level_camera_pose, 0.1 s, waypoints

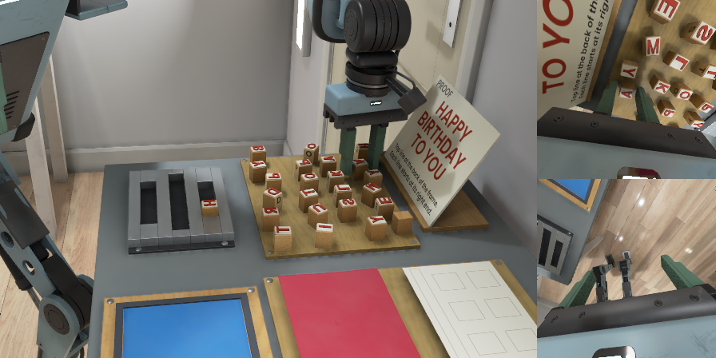R -301 299 564, 0 100 0, -59 0 -81, 110. L 150 469 854, 0 100 0, -94 0 -34, 32. Base. Camera 493, 2 51 86, 100 -4 0
R425575391500600500441500419110 L538617464500600500406500466032 B500500500

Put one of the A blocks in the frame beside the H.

L537617464500600500406500467000
